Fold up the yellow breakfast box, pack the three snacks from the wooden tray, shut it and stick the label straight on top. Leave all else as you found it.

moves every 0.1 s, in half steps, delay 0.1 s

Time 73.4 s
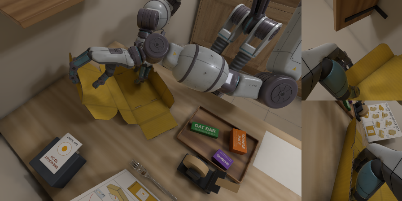C557 R485645384457589488521497402059t518520653i528597653m506601654e531626519 L447599337433566466565574517059t521479653i530396655m506404655e609613336

Lt500511500i500490500m500489500
hold
Li500498500
Li500501500
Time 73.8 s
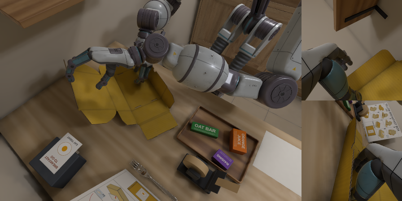C557 R485645384457589488521497402059t518520653i528597653m506601654e531626519 L447599337433566466565574517083t521491653i530385655m506392655e609613336

Li500502500
Li500503500
Li500503500
R490534503 Li500503500
Li500503500
Li500503500
hold
L505490504
L523460513
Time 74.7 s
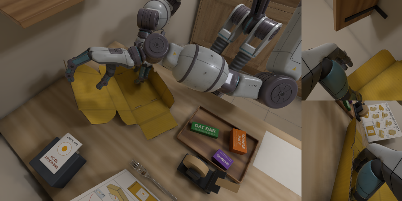C557 R485645384457589488521497402059t519520653i528597653m506601654e531625519 L447599337433566466565574517081t521492653i530391655m506392655e609613336

L537432520
L540420519e509480469
L545446493509500493500e518470456
L558494445522498480500e545458435
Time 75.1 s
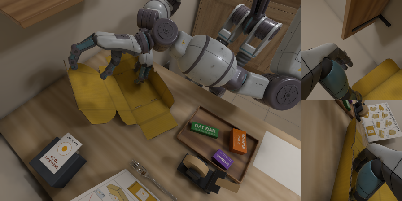C557 R485645384457589488521497402059t519520653i528597653m506601654e531626519 L454587341433566466564575517081t521492653i530391655m506392655e611611332

L570534406532498471500e568448423
L577548394538498467500e577440422
Re507506492 L577548394538498467500e576436425
L576546396538498467500
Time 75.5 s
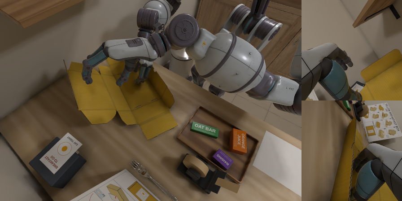C557 R485645384457589487521497402059t519520653i528597653m506601654e531625519 L469590327446581479575558531081t521492653i530391655m506391655e623601318

L568560408538498467500
L553580430538498467500
L531606460538500467500
L513624488535500468500
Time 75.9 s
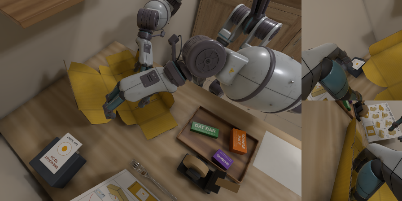C557 R485645384457589487521496402059t519520653i528597653m506601654e532626519 L484602310466594502585530544081t521492653i530391655m506391655e635591308

L501636504526498475500e486520516
L497640508513498488500e497532525
L487622523
L472594554
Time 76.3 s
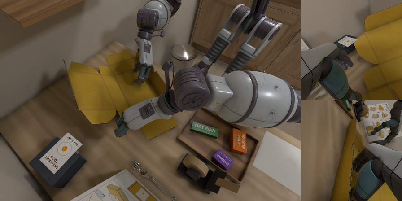C557 R485645384457589487521496402059t519520653i528597653m506601654e532626519 L487628310481596520588507548081t521492653i530391655m506391655e634594310

L490548575
L547506581
L579480569
L563476561
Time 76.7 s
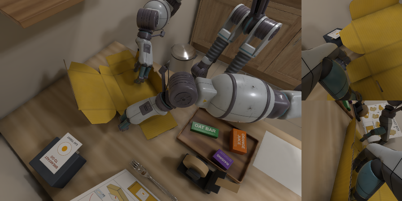C557 R485645384457590487521496402059t519520653i528597653m506601654e532626519 L488639323481596519587507548082t521492653i530389654m506391655e636601316

L526482556i500503500e517502500
L496486558
L483498560i500502500
L477510562
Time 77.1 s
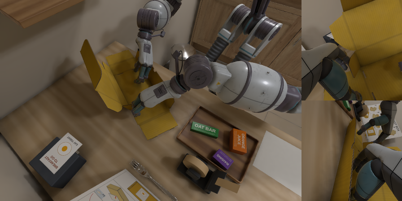C557 R485645384457589487521496402059t519520653i528597653m506601654e532626519 L497634335481596519587508548081t521492653i529391654m506391655e643603317

L474522554i501502500
L469526544
L463528531
L462528522
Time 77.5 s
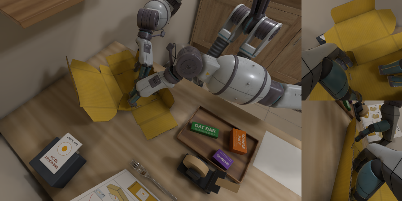C557 R485645384457589487521496402059t519520653i528597653m506601654e532626519 L493637347481596519587508548080t521492653i530393654m506391655e637608322

L485514501i500499500
L527488472e532480476
L547478459
L529486474
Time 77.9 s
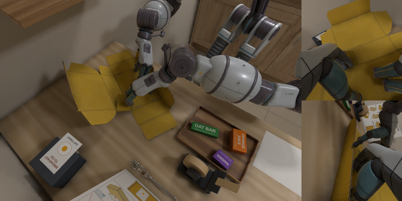C557 R485645384457589487521496402059t519520653i528598653m506601654e532626519 L491639348481596519588507548080t521492653i530393654m506391655e635609323

Li500499500
L494504500
hold
hold
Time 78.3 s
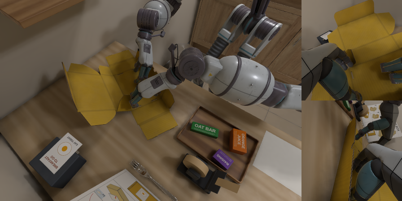C557 R485645384457589487521496402059t519520653i528597653m506601654e532626519 L495636345481596519588508548080t521492653i530392654m506391655e639606321

hold
L521504459501500498500t500498500i500504500m500503500
L546504421t500494500i500507500m500507500
L561504397501500496500t500491500i500510500m500510500
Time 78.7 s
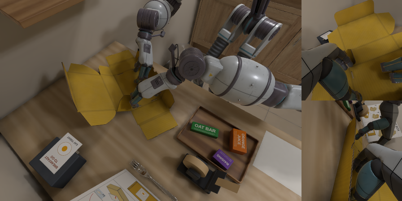C557 R485645384457589487521496402059t519520653i528598653m506601654e532626519 L496637343481596519588507548079t521492653i530393654m506392655e641605319

L563504408t500489500i500511500m500510500e574446459
L563506455t500490500i500505500m500506500
L567508507t500492500i500505500m500505500
L570512536t500498500i500504500m500505500
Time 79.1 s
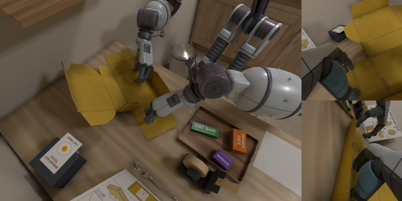C557 R485645384457589487521496402059t519520653i528597653m506601654e532626519 L510636326483596520588506548056t521480653i530405654m506403655e657596312

L562508540t500502500i500501500m500501500
L527508554t501493499i500505499m500503499
L486506563t500499500i500501500m500501500
L440500531t500496500i500502500m500502500
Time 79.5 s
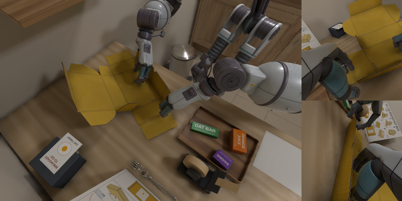C557 R485645384457589487521497402059t519520653i528597653m506601654e532626519 L522638335482596520588506548049t521477653i530408654m506407654e668595314

L415490488t500502500i500499500m500500501
L413484475t500501500i500499500e419508494
L426486492
L436490517
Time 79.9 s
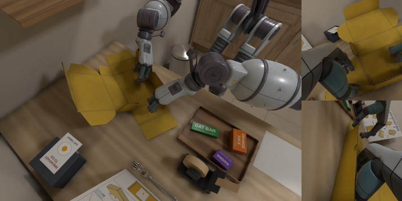C557 R485645384457589487521497402059t519520653i528597653m506601654e532626519 L509636337483596520588506548049t521477653i530409654m506408655e654600315

L441496534m500500499
L449508545500500500500t501497499
L458518551t501497500
L473526550
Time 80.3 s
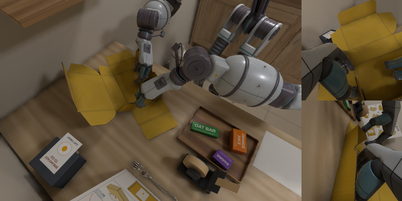C557 R485645384457589487521496402059t519520653i528597653m506601654e532626519 L498634343483596520588506547048t521477653i530409654m506408654e641605319

L487528548t501499500
L500528547
L507522541
L504496518t501501500
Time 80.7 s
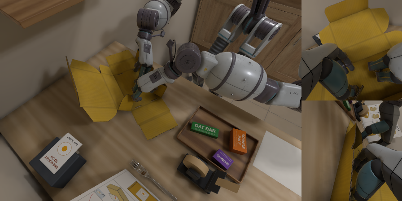C557 R485645384457589487521496402059t519520653i528597653m506601654e532626519 L495639354483596520588506547045t521474653i530408654m506408654e637610325

L499466497t501502500e495486483
L501428485e490470469
L508406479
L518420449t501502501
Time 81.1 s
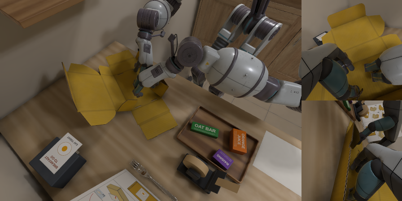C557 R485645384457589487521497402059t519520653i528597653m506601654e532626519 L496632355483596520588506548046t522475653i530408654m506408654e636608323

L525456424t500501500
L519486435t499500500
hold
hold
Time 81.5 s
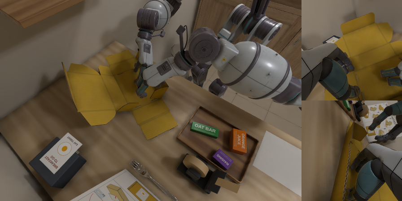C557 R485645384457589487521497402059t519520653i528597653m506601654e532626519 L501620344483596520588506548047t522476653i530408654m506408654e641601316

hold
hold
hold
L497504497
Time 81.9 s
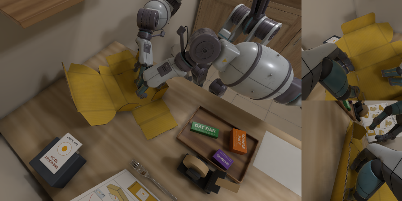C557 R485645384457589487521496402059t519520653i528597653m506601654e532626519 L501620344483596520588506547047t521476653i530408654m506408654e641601315

L497504497
hold
hold
R492538504 L500518460489516507500t500502500i500497500m500498500
R492542504 L505534421476530515500t500506500i500494500m500494500
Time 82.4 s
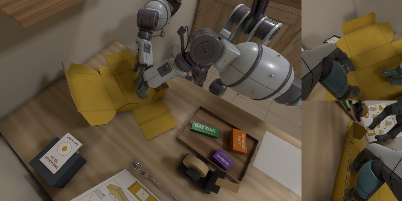C557 R485645384457589487521496402059t519520653i528597653m506601654e532626519 L501620344483596520588506547047t521476653i530408654m506408654e641601315

R493546502 L512544398470538517500t500507500i500493500m500493500e576448460
R491548501 L513544399470538519500e569442461
R490548503 L510542397470538519500
L508546401470538517500
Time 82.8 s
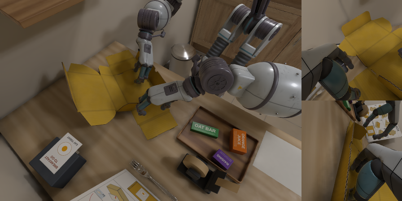C557 R486645384457589487521496402059t517520653i527597653m506601654e532626519 L504627324474596504595525519061t521483653i530401654m506401654e654592308

L507556409476530515500
L506564424484520509500
L502554454494510504500
L495530479
